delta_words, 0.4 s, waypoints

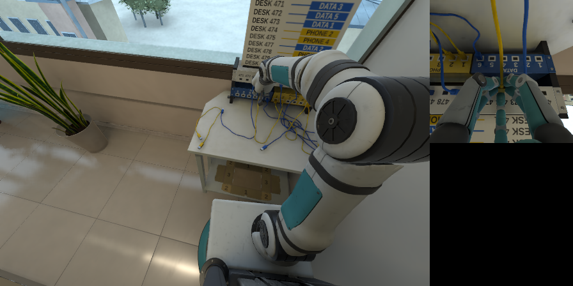R 239 442 677, 15 73 66, -45 -55 70, 17, tips 0 -13 145, 13 -3 146, 8 11 146, -15 18 146, -12 -4 146. Base. Camera 616, 0 81 59, 100 0 0

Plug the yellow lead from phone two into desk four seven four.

R right 3 away 16 close 15t500509495i484504491m490487491r509489492l515505490 B500500500
